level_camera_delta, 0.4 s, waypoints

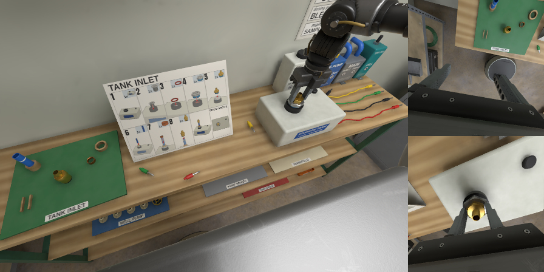R 355 478 513, 0 100 0, 98 0 20, 42. L -601 262 60, 0 100 0, 95 0 30, 110. Base. Camera 642, 0 82 57, 100 0 0

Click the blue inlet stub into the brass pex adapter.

R500492500500498500509 L500500501 B500500499
